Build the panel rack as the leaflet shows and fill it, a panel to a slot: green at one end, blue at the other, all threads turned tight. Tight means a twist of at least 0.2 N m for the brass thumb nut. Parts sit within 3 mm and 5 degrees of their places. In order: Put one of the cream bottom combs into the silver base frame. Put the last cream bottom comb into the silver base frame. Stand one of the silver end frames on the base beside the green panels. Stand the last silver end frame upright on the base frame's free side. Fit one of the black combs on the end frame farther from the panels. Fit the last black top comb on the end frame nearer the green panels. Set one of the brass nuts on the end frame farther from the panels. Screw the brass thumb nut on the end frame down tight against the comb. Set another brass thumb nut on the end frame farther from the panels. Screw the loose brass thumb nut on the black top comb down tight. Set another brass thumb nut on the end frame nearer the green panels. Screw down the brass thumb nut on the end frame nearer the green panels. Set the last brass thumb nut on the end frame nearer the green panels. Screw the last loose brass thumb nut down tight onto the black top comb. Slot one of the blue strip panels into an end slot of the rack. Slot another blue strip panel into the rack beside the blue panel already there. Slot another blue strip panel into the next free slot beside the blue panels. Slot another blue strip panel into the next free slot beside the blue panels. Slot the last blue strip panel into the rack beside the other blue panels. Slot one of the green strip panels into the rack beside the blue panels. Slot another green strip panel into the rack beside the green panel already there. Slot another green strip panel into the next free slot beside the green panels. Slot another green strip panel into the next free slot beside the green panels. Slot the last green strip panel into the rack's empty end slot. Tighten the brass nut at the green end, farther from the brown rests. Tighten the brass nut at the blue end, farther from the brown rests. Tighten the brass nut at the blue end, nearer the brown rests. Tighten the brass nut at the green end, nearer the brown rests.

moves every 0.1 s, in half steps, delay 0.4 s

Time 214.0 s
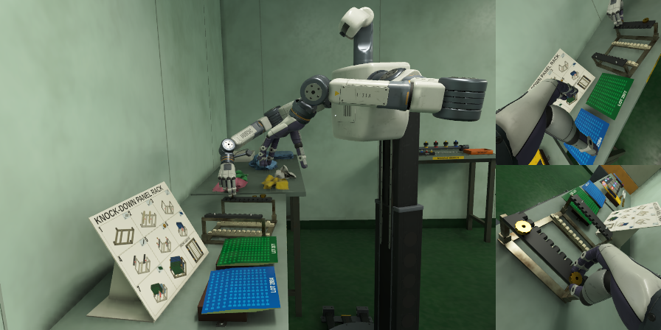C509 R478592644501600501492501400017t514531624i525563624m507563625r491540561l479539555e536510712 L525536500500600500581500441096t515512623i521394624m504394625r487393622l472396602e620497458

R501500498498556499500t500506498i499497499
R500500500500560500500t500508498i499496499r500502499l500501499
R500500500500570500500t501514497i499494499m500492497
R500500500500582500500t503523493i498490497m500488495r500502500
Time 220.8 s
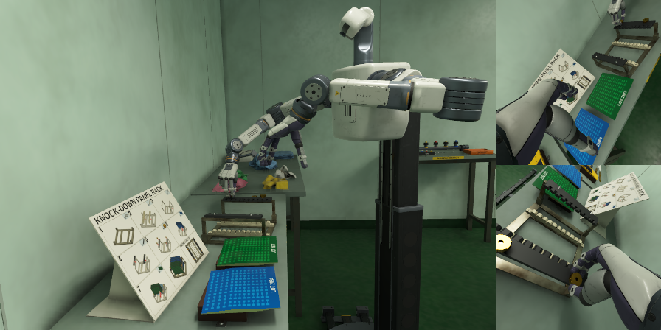C509 R478592644501600501464501407018t515529624i524562625m507563625r491540559l479540554e539506715 L525536500500600500581500441096t515512623i521394624m504394625r487393622l472396602e620497458

R500502500500570500500t501506498r500501500
R499500502500582500500t502507498
R499500502500592500500t502509498i499495499m499495498
R497502501502606501500t502514496i498492498m499492497
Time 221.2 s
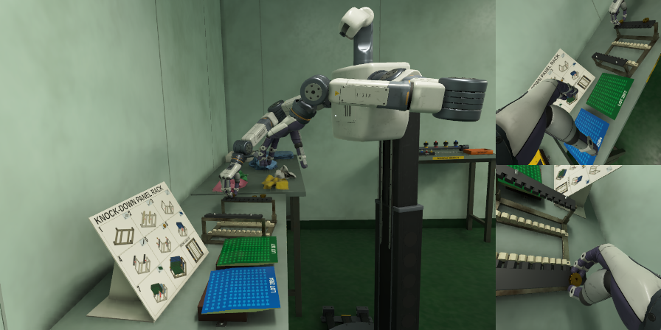C509 R478592644501600501431501428020t515528625i524562625m507563625r490541557l478541552e541505718 L525536500500600500581500441096t515512623i521394624m504394625r487393622l472396602e620497458

R497500501502618501500t502519494i498490497m499490496r500501499
R497500501502624501500
R499500502502624501500
R500500500502626501500t502518495m500492497e458562409
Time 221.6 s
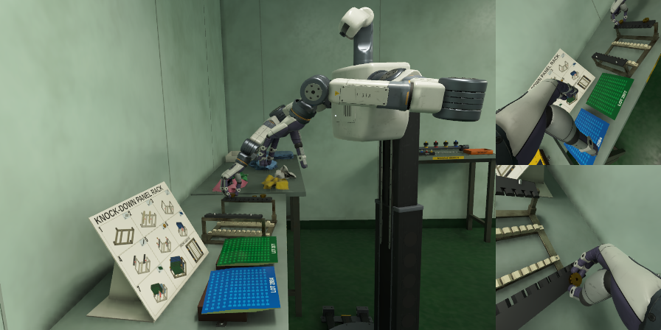C509 R478592644501600500404501473020t515528624i524563626m506563625r490542557l478541552e542512716 L525536500500600500581500441096t515512623i521394624m504394625r487393622l472396602e620497458

R500500500501612498500t502517495l500501499
R500500500501568498500t501516496i499492498m500493498
R500500500501526498500t502514496i499493498
Rt502513497i499494498m500494498
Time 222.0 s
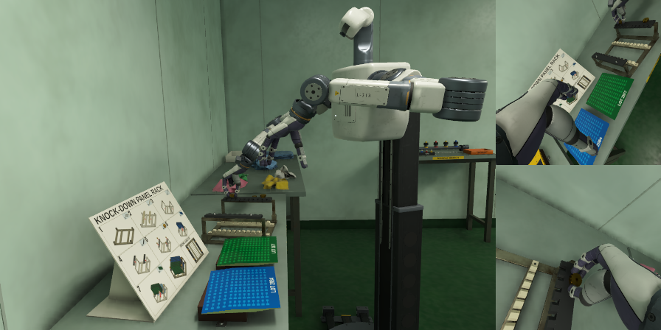C509 R478592644500600499415501553018t515528624i524562625m506562625r490543557l478541552e537525704 L525536500500600500581500441096t515512623i521394624m504394625r487393622l472396602e620497458

Rt502511498i499495499m500495498
Rt501509498i499496499m500496498
Rt501506499i499497499m500497499
R500500500500494500500t500503499i500499499m500499499
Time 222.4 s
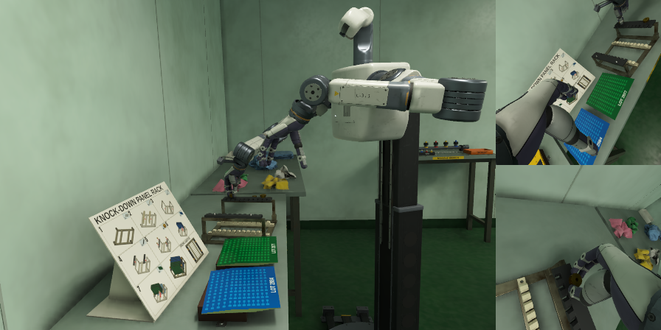C509 R478592644500600499453500588019t514528624i524562626m506562626r490543556l478542551e532532693 L525536500500600500581500441096t515512623i521394624m504394625r487393622l472396602e620497458

R500500500500484500500t500499500i500501500m500501500
R500500500500450500500t500497500i500503500m500503500
R499500502500412500500t500495500i500505500m500505500e523456566
R499500502500388500500t500494500i500508500m500508500r500498504l500499501
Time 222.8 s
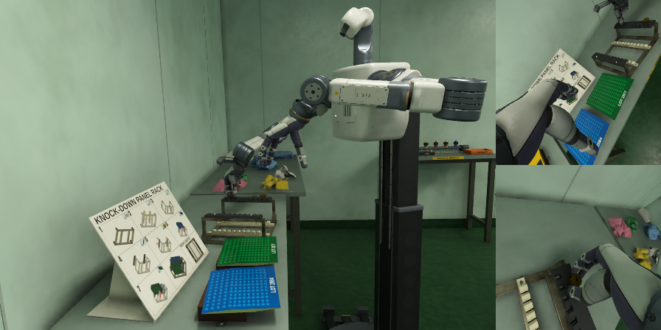C509 R478592644500600499453500588020t515528624i524562626m506563626r490543556l478542551e532532693 L525536500500600500581500441096t515512623i521394624m504394625r487393622l472396602e620497458

R500498500500380500500t500496500i500506500m500505500r500499504l501497503
R503498499498380499500t501500500r500497505l501498506
R503498499498380499500t500502500r500499506l500499504e535432565
R501498498497386501500
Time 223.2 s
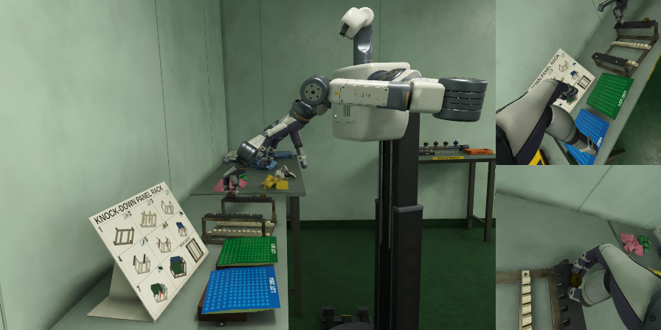C509 R478592644500600500427500569026t515524625i524565626m506566626r490543556l478542551e534528700 L525536500500600501581500441096t515512623i521394624m504394625r487393622l472396602e620497458

R500498500497394501500t500501500l500500502e509440530
R500498500497410501500r500500502
R497496501497426501500
R498498499497438501500l500500502
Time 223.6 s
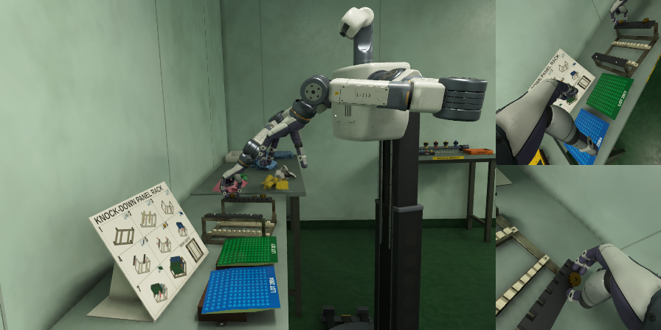C509 R478592644502600501400502494034t515522624i524571626m506571626r490540562l479540556e541516714 L525536501500600500581500441096t515512623i521394624m504394625r487393622l472396602e620497458

R497498501499446502500
R499500502499446502500
R500500500500444500500l501499501
R501500498500434500500
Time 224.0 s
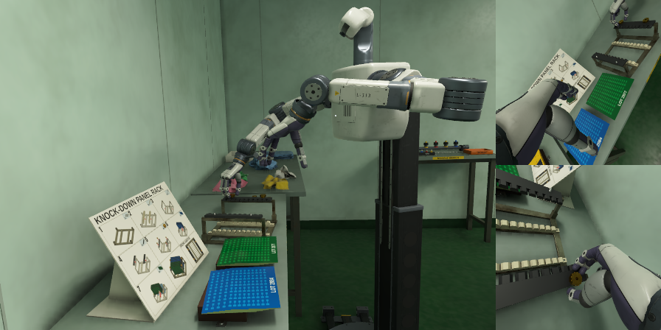C509 R479591644502600501424502436033t515523624i524571626m506571626r490540566l478540558e541506718 L525536500500600500581500441096t515512623i521394624m504394625r487393622l472396602e620497458

R502500497500424500500
R501500498498408499500
R501500498498392499500
R499500497498384499500e440526425
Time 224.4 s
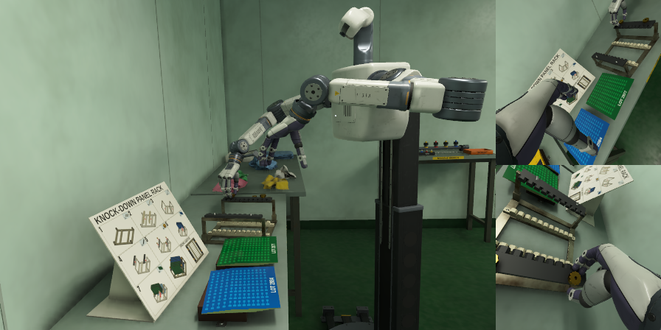C509 R478591644500600501453501412033t515523624i524571626m506571626r490540566l478539560e539504716 L525536500500600500581500441096t515512623i521394624m504394625r487393622l472396602e620497458

R499500497500380500500
R498500499500380500500
R500502500502382501500e441504406
R501502503502380501500
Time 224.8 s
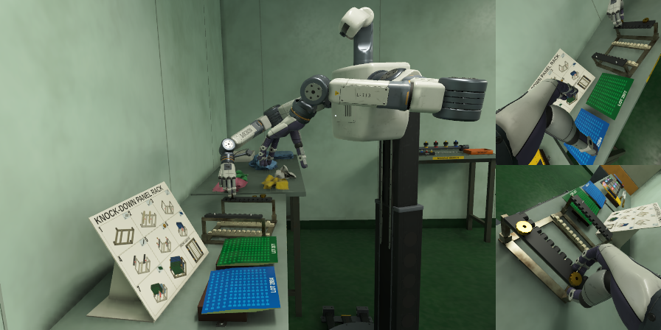C509 R478591644500600501512501401033t515523624i524571626m506571626r490540566l479539560e533510709 L525536501500600500581500441096t515512623i521394624m504394625r487393622l472396602e620497458

R499500502502382501500
R499500502503412499500
R499500502503458499500
hold
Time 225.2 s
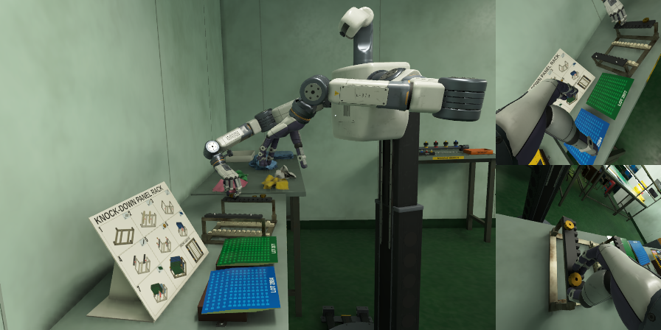C509 R478592644500600499581500441033t515523624i524571626m506571626r490540566l479539560e521513692 L525536500500600500581500441096t515512623i521394624m504394625r487393622l472396602e620497458

R499500504502498501500
R499500502
Rt500505500i500494500m501494500
hold
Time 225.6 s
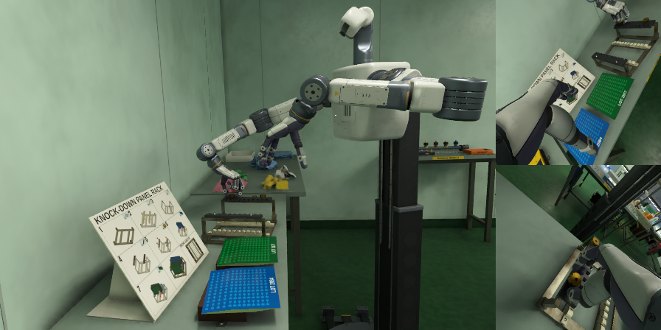C509 R478592644500600499600500496033t515523624i524571626m506571626r490540566l479539560e516513680 L525536500500600500581500441096t515512623i521394624m504394625r487393622l472396602e620496458

Rt500505500i500494500m500494500
Ri499498500m500499500
R500500500500510500500t501515496i499493498m499492497r500500498l500501499
R500500500500536500500t502525491i498488496m499488494r500500497l500500497e505498518
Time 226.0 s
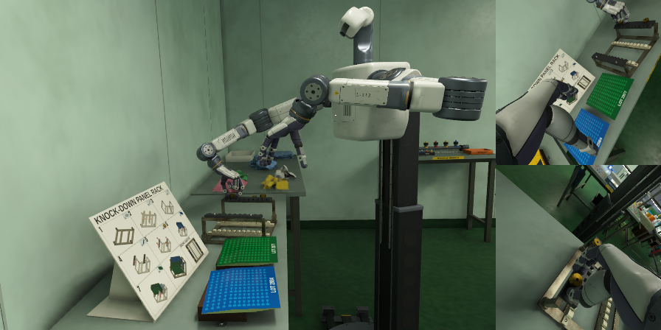C509 R478592644500600500600500497031t515524625i524570626m506569626r490540566l479539560e516513680 L525536501500600500581500441096t515512623i521394624m504394625r487393622l472396602e620496458

R502500501501568498500l501500497
R502500501500598500500m500489495r500500497l501500497
R502500501500616500500t503526491i498487496m500486495r500500497e546500585
R502500501500624500500t503527490i498486495m500485494r500500497l500500498
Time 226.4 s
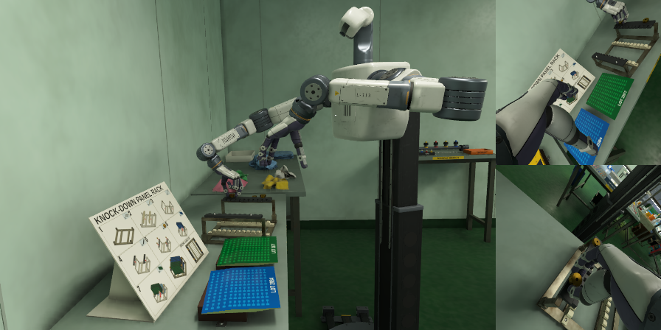C509 R478592644499600500600501495021t515528624i524564625m506565626r490540566l479539560e516513680 L525536500500600500581500441096t515512623i521394624m504394625r487393622l472396602e620496458

R500500500500624500500r500500497l500500498
R500500500499626502500t503524491i498488496m499487495r500500497l500500498e568482595
R499500502499622502500t503520493i498490497m499489496l500501498
R499500502499608502500t502517495i498492498m500491497r499501498l500501498
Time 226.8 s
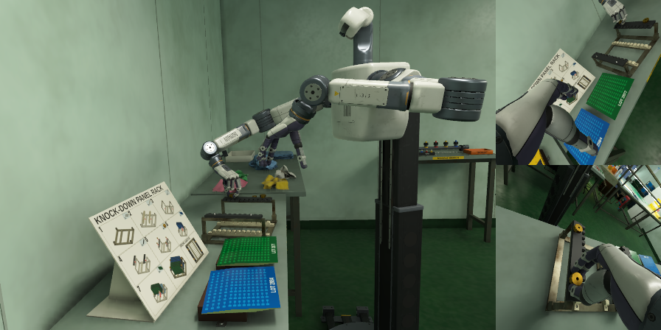C509 R478592644500600501579501439018t515530624i524563625m506564625r490540562l479539556e521513692 L524536500500600501581500441096t515512623i521394624m504394625r487393622l472396602e620497458

R499500502499594502500t501515496
R497500501499578502500t501514496i498492498m500492497r500501498l500501499
R497500501500566500500t500511497i499494498m500494498r500501499l500501499e510472517
R497500501500558500500t500510497i499495498
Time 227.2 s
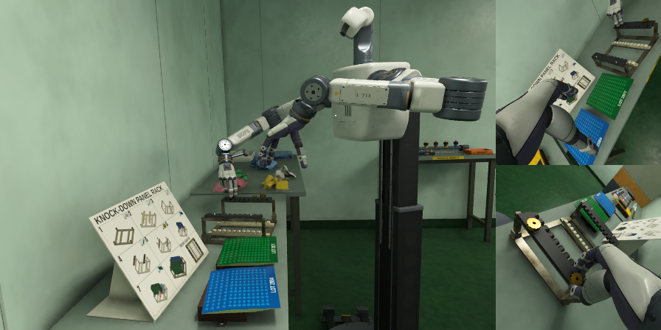C509 R478592644501600501507501400018t515530624i524563625m506563625r491540559l479540553e533510709 L525536500500600501581500441096t515512623i521394624m504394625r487393622l472396602e620497458

R499502502500554500500m500495498r500502499l500501499
R500502500500556500500t500509498
R499500502500562500500t500513496i499494498m499494497
R499500502500572500500t501517495i499492498m499492497
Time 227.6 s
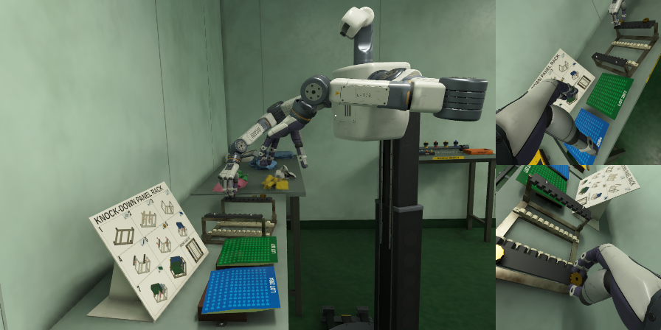C509 R478592644501600501452501412019t516529624i524563625m506564625r490541557l478541552e539505716 L525536500500600500581500441096t515512623i521394624m504394625r487393622l472396602e620497458

R496500502499580502500t502520494i498491498m499490497
R497500501499590502500t503523493i498490497m500489496
R497500501502606501500t503523492
R497500501502618501500t502520494i498491497m500490496
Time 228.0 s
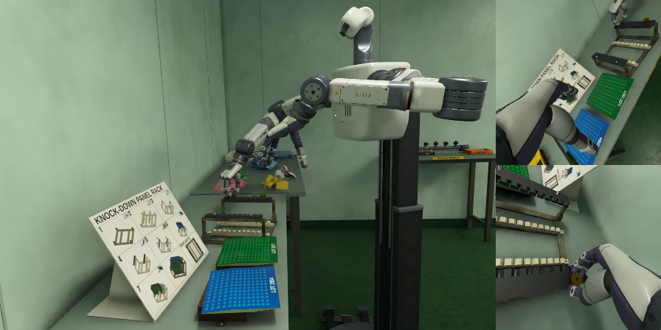C509 R479592644501600500422501437019t515529624i524563625m506564625r490543556l478542551e541505718 L525536500500600500581500441096t515512623i521394624m504394625r487393622l472396602e620497458

R497500501500624500500t501517495i498493498m500492497
R497500501500626500500t501515496i499494498m500493497e455562416
R497500501501626498500t501513496i499495498m500494497
R500500500503608499500t501511497i499496499m500495498
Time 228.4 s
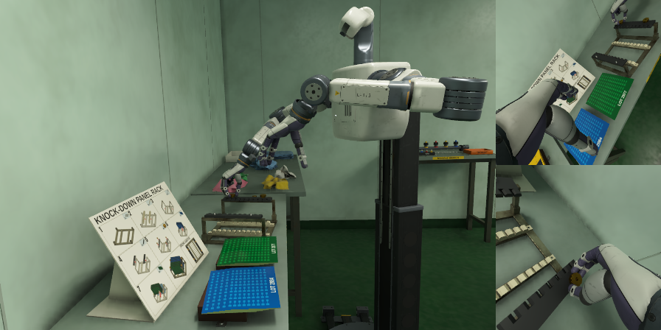C509 R479592644501600499400501494018t515529624i524562625m506563625r490543556l478542551e541514714 L525536500500600500581500441096t515512623i521394624m504394625r487393622l472396602e620497458

R500500500503564499500
Rt502514496i499495499m499494498
Rt502516495i499493498m499493497
Ri499494498
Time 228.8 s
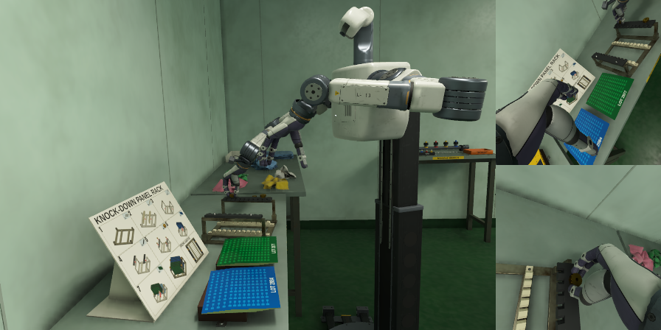C509 R478592644500600498430501571019t514528624i524562625m507563625r490543556l478542551e534527699 L525536500500600500581500441096t515512623i521394624m504394625r487393622l472396602e620496458

Rt502515496
Rt502511497i499495498m500494498
R500500500500494500500t501504499i500498499m500498499
R500500500500482500500t500499500i500501500m500501500
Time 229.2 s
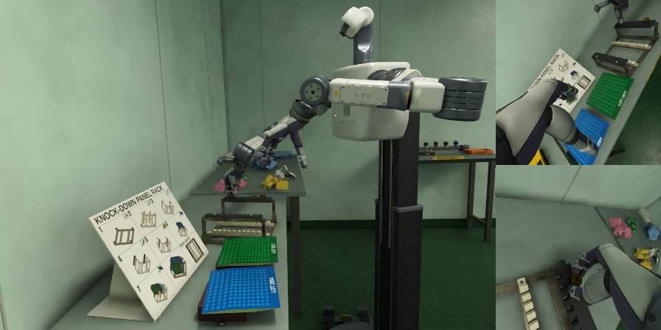C509 R478592644499600500453500588019t514529624i523563625m506564625r490543556l478542551e532531693 L525536500500600500581500441096t515512623i521394624m504394625r487393622l472396602e620496458

R499500502500446500500t500497500i500503500m500503500e511472541
R499500502500408500500t499495500i500505500m500505500
R499498502500386500500t500494500i500507500m500507500r500500503l500498504
R503498499498382499500t500495500i500505500m500504500r500499504l500499503e540438580
